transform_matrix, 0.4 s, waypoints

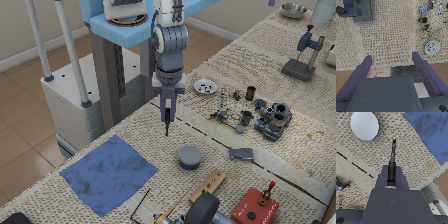R 566 -321 101, 0 1 -100, -80 -60 0, 14. L 608 182 304, 0 0 -100, 0 -100 0, 80. Camera 928 -783 655, -46 58 -67, 77 64 3
right matrix: 0.602 -0.799 -0.002 0.566 -0.799 -0.602 0.008 -0.321 -0.008 -0.003 -1.000 0.101; gripper: 0.014
left matrix: 1.000 -0.001 0.000 0.608 -0.001 -1.000 -0.002 0.182 0.000 0.002 -1.000 0.304; gripper: 0.080

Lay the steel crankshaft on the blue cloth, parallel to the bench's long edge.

right matrix: 0.162 -0.987 -0.001 0.531 -0.987 -0.162 0.009 -0.459 -0.009 -0.001 -1.000 0.090; gripper: 0.000
left matrix: 1.000 -0.001 0.000 0.608 -0.001 -1.000 -0.001 0.182 0.000 0.001 -1.000 0.304
